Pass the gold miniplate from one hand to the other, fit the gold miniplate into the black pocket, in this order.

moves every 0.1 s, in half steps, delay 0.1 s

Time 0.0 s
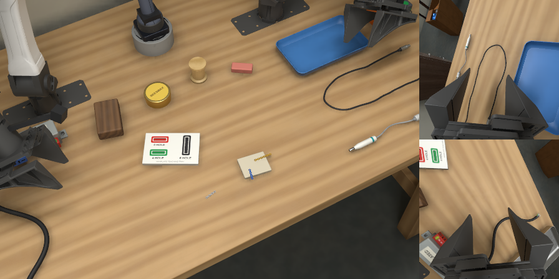C555 R419729393543586473500470405075 L572731473478572434447548570075

hold
R505500504496494501500 L500500493499506496500
R514498509488482501496 L499502486499518486496
R526498518478462504500 L489504468495536474500
R537498529463440508494 L475508451491558459494
R546500538453422511500 L464510437486576448500
R550500543447412513494 L455514431482586443494
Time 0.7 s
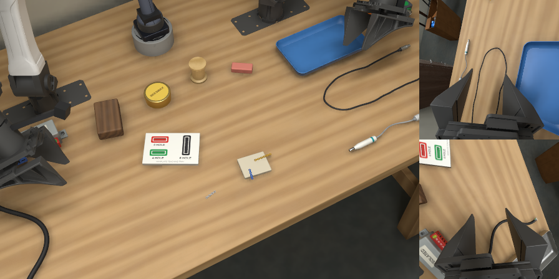C555 R421729395544586473510465407065 L569731469475572436459552575065

R551500544442406514500 L452514431480590440500
R550502543438404514494 L452516431477592440494
R548502544437404513500 L455516431472594441500
R547502542436404511494 L458516431471594442494
R547502542436404511500 L460518430469594443500
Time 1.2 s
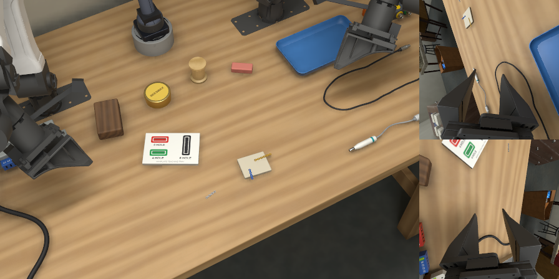C555 R430730403551582473555445437053 L557732456464574443518565574053

R547504539434404510494 L458518431468594444494
R549504538432406509500 L456520433466594445500
R547506535430408508494 L455524431463596448494
R545508533430410508500 L453526435463596451500
R543510527429414509493 L450526440465596454494
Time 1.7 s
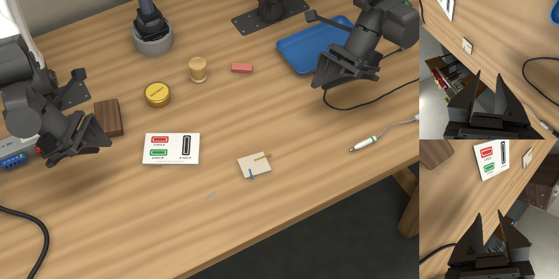C555 R439731411560576477578438496035 L545734444456576452569563536035

R544512525428416507500 L450526440465596457500
R547512525426416506494 L450526437463598458494
R547510522425418504500 L452528436460600460500
R550508520426418501494 L452532436460600460494
R550508517423420498500 L452536433455600461500
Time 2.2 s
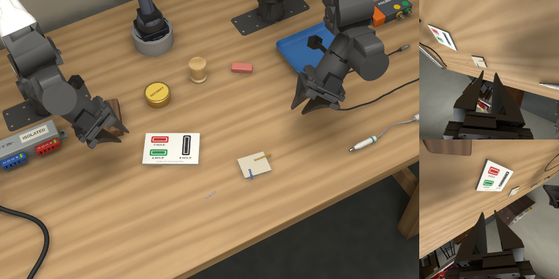C555 R448732419569571483566450556022 L533737432449578463586545477023

R551510514424420495500 L454540427451600462500
R551512514427424493500 L458542429451596465500
R552512513432426489500 L464546432450592467500
R547512509440436488500 L473550448458580474500
R541510504450446487500 L481552469467566480500
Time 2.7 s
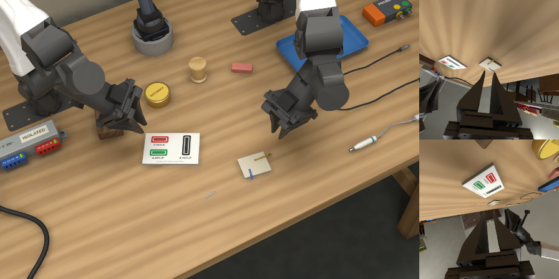C555 R457735425576564492529477593016 L522743422446579472564518426017

R533510500463460491500 L492548483478550484500
R524506499474472492500 L499536488483536488500
L502528493
R510504500489488496500
R507506502
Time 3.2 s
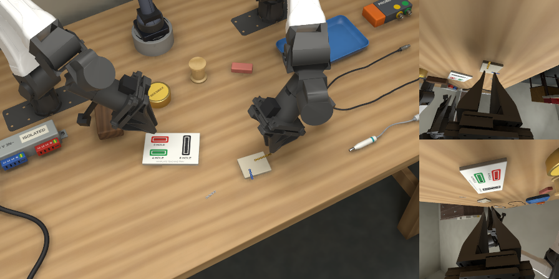C555 R462735425580560496507497600016 L520748418445580477541502409017

hold
L500524503
L496524505504502499500
L490524507506498505500
L487530510508496507500
L486540511510496507500
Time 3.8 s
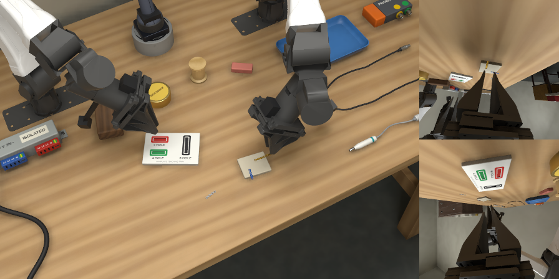C555 R462735424581559496505500600016 L520748418445580476539500408017

L491546512512494509500
L497548510512492509500
L503546508510492507500
L505540506508492507500
L505532504
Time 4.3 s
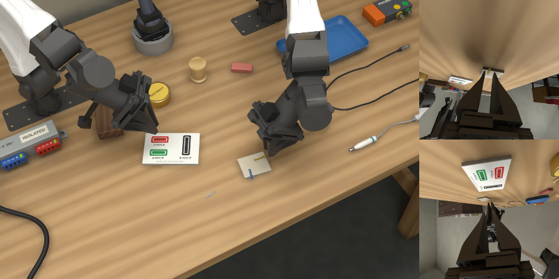C555 R462735424581559496505500600016 L520753419444580478541504409017

L504526502506494505500
hold
L497520502
hold
L497514502504498505500
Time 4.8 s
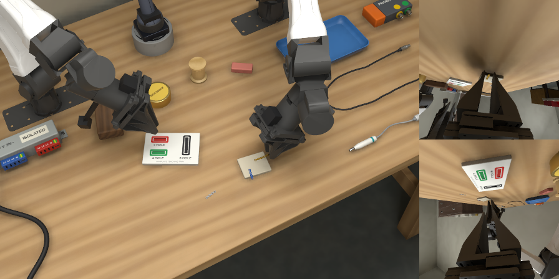C555 R462735424581559496505500600016 L521755419443580478543506410017

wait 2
L494506495501500504500
L485496486498502504500
L482492483497502502500
L484492482
L485494484
hold
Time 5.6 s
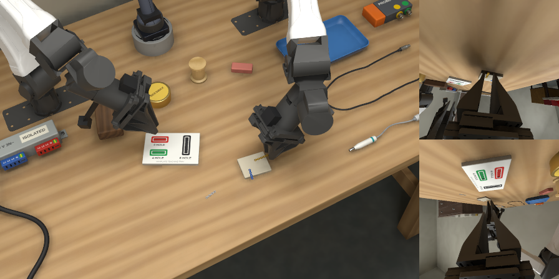C555 R462735424581559496505500600016 L519754418443579478542505409017

hold
L494502492
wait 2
L499512508506498498500
L504520522512498496500
L504522525514498495500
L504522525
hold
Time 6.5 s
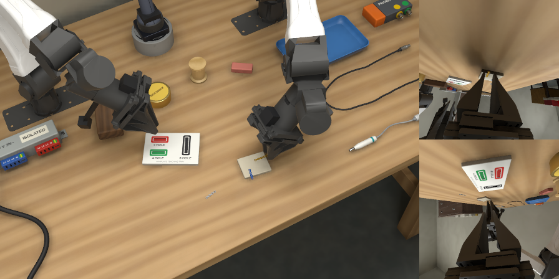C555 R462735424581559496505500600016 L519754418444580478542505409017

hold
hold
hold
L499518518509500498497
L499518518509500498496
hold
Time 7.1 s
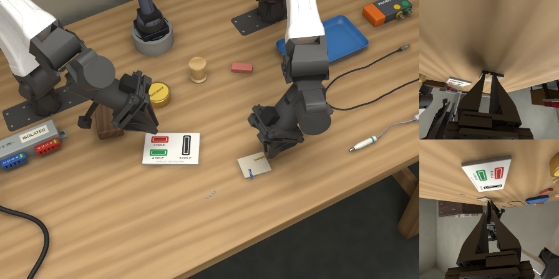C555 R462735424581559496505500600016 L519754419444580479542506410013

L499518516509500498497
hold
L499518516509500498497
hold
L499516516509500498497
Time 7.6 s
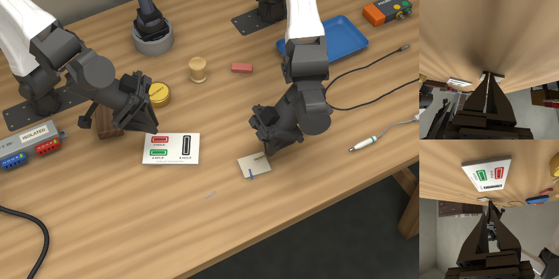C555 R462735424581559496505500600016 L519754419444580479542506410005

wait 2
L499498508506498498500
L496466498499498498500
L474432495494508505509
L438398497489522516500
L400386501487536525500
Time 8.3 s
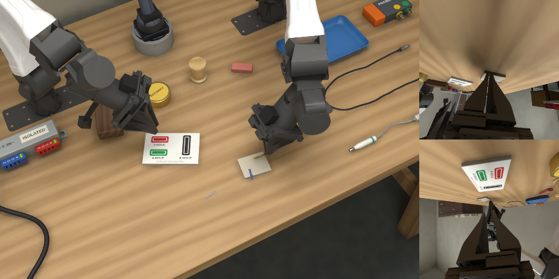C555 R462735424581559496505500600016 L519753420444580481542507409004

L364404510488546534500
L343432521492552539500
L334460526495552539500
L339478522493550538500
L351494515495546536500
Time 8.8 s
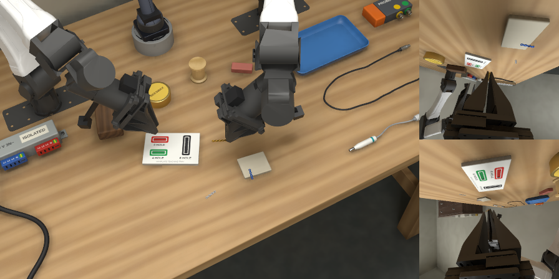C555 R462735424581559496505500600016 L495739420428569492516505401004

L376514516499536528500
L408528517505522516500
L438530517506510508500
L460522507
L475520504504498502500
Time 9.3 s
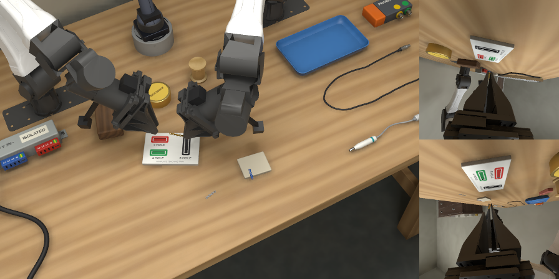C555 R462735424581559496505500600016 L476741424420560506497505400004

hold
hold
hold
hold
hold
R510500500500498500500
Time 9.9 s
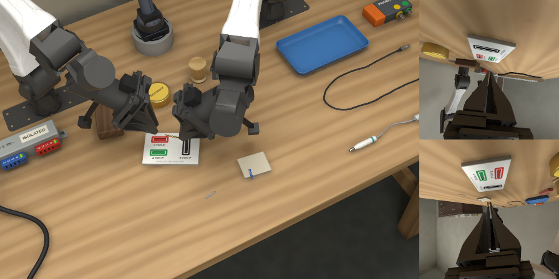C555 R462735424581559496505500600016 L474742424420560505498505400004

R515496494503500500500
R520504493506502505500
R523508490510502510500
R527508492510500510500
R525510496511500512500
